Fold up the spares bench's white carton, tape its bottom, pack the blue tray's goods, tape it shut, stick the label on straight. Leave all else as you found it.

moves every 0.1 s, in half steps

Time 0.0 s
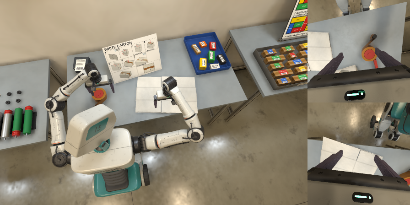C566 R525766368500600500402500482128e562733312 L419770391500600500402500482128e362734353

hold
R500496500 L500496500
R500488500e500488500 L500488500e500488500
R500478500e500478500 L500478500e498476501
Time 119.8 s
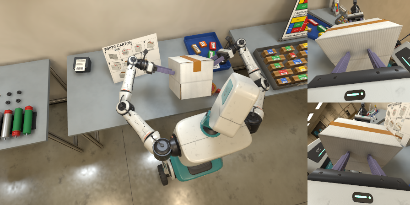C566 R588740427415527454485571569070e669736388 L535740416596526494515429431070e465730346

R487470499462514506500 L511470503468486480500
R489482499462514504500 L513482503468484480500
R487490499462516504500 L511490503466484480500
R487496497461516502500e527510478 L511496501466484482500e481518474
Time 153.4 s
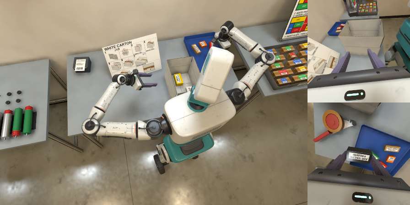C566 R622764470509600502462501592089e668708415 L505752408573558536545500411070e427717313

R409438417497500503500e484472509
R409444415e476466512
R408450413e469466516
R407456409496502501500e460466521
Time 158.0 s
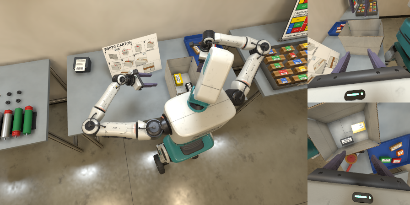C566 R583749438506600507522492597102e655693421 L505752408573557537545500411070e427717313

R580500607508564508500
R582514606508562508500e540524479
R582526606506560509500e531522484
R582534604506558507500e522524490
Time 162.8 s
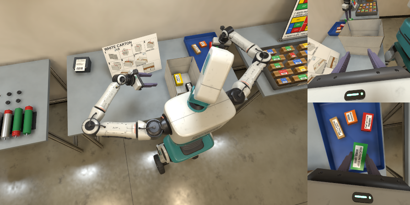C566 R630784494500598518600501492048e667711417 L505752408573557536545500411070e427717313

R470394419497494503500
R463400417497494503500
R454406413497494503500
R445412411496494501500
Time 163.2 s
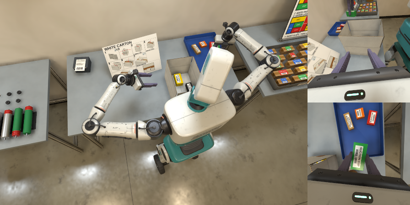C566 R621761476497598518600504497048e674708410 L505752408573557536545500411070e427717313

R439418411496494501500e498470494
R430424409496494501500
R424434409498494501500
R416444409498492501500
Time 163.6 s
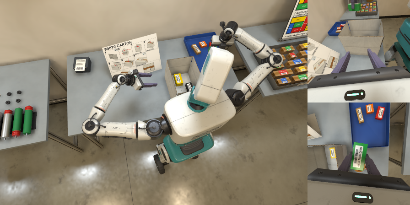C566 R607745456496598517600504501048e672701410 L505752408573558537545500411070e427717313

R406456411498490501500
R397470416498490501500e447444527
R389492424498490501500
R384516436498490501500
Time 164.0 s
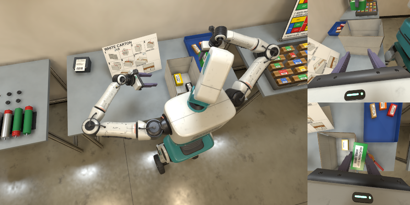C566 R585738438496598517600503508048e660690416 L505752408573558537545500411070e427717313

R386550462498488501500
R394578489499488498500
R411598515499490498500e418510543
R431610535500492500500e434528538
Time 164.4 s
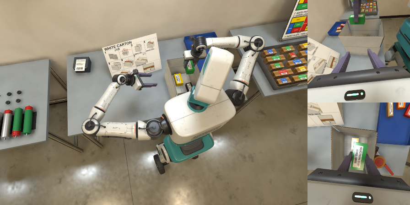C566 R563753435497599517599500516048e640687426 L504753408573558537545500411070e427717313

R451614548500492500500e449542534
R464614551502492499500
R480612532
R492606510
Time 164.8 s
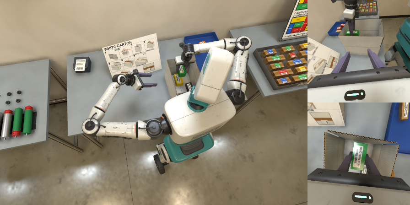C566 R555778445498599517598499521048e631697432 L504753408573558537545500411070e427717313

R498592501
R499578498
R498560499
R499544498e493516504
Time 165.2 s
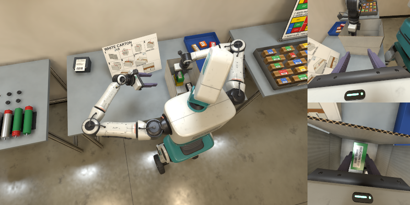C566 R555795445497598517598499521048e629706435 L504752408573558537545500411070e427717313

R500522500e494504502
R500506500
hold
hold
R500500500500500500516
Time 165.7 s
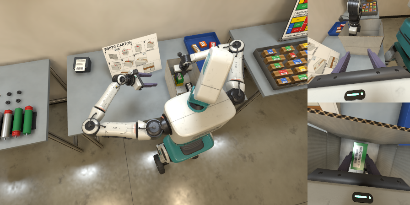C566 R555798444497598517598500521048e628706435 L504752408573558537545500411070e427717313

hold
hold
hold
hold
hold
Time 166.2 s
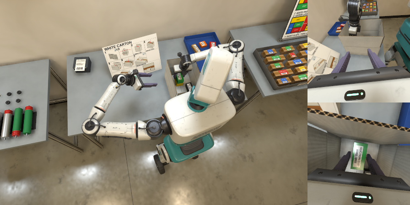C566 R555798444497598517598500521064e628706435 L504752408573558537545500411070e427717313

R500464500 L504500507500508500500
R500424500 L508500514501516502500
R500402500 L511500518501518502500
R500394500498502501500 L511500518499518502500
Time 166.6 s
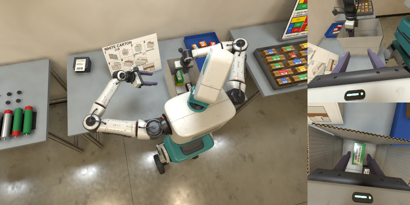C566 R555784445496598517598500521064e631700433 L506752410576558530536500407070e427717320

R505386503498510501500e516448481 L511500520499518502500e508492552
R517386508501518502500e519450478 L512500522501518502500
R540394516501524502500e537462476 L512500522501518502500
R565406526501530502500e554472471 L512502522501518502500
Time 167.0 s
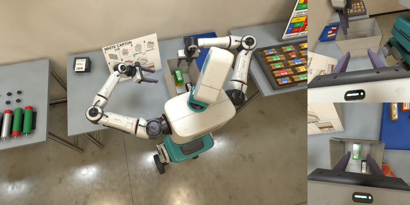C566 R559759446497598518600502509064e636690428 L508753415578559518523500403070e430716332

R585422533501530502500e566484468 L512500524500518500500
R599438538500528500500e572498468 L512500524500518500500
R606454542500526500500e572506466 L512500524500520500500
R611466543501524498500 L512500524500520500500
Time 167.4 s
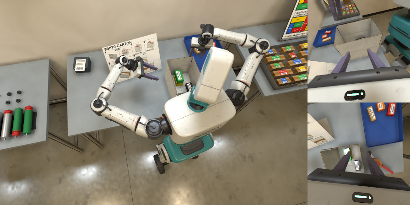C566 R580745454499598519599504487064e652689421 L511752420580559506508500400070e434717344

R615476544501522498500 L511500524500518500500
R617482543503520497500 L510500522500516500500
R618490545503522495500 L510500520500516500500
R616496546503522495500 L509500518499516498500
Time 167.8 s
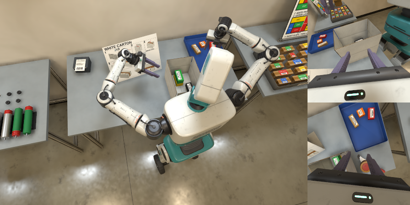C566 R603740463502598520596503473064e666696414 L513752424581559496496500400070e440717356

R611504545505520495500 L509500518499516498500
R604508541506520492500e533522475 L509500516499514498500
R587514533506518492500e523516479 L508500514500514500500
R567514526505514495500 L505500511500514500500
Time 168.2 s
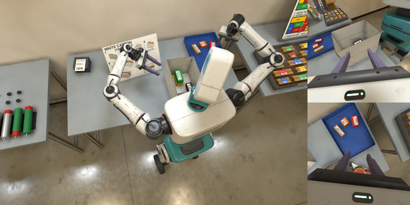C566 R629742472510597522590501457064e673701408 L515752428580558485482500402070e447718365

R538510517
R512504505501502498500 L501500502
hold
L500500500
